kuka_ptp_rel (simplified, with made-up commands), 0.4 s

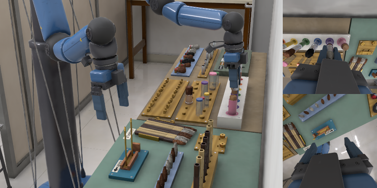R joints 23 19 99 3 -111 -22, 520 -390 200, 12 0 -99, 0 -100 0, 94. L joints -8 40 50 -2 -85 16, 676 134 130, 9 1 -100, 13 -99 0, 23. Torso joints 832. Base. Camera 1201 -1242 704, -52 76 -39, 83 56 -2

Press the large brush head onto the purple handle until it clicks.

R: PTP_REL {A1 -0.24, A2 0.32, A3 -0.64, A4 -0.13, A5 0.21, A6 0.17}
L: PTP_REL {A1 0.10, A2 1.33, A3 -7.11, A4 0.05, A5 5.63, A6 0.05}
L: GRIP(0.1)
